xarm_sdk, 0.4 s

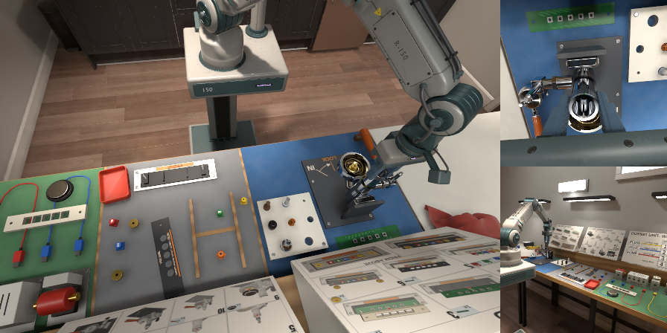R 607 325 199, 0 0 -100, 3 -100 0, 34. Base. Camera 826 -71 707, -48 14 -87, 18 98 6
arm.set_servo_cartesian([607.4, 325.0, 199.0, -179.9, 0.1, 1.6])
arm.set_gripper_position(260)
base.move(0.0, 0.0, 0.0)

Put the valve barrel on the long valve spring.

arm.set_servo_cartesian([607.3, 325.0, 196.0, -179.9, 0.0, -0.6])
arm.set_gripper_position(184)
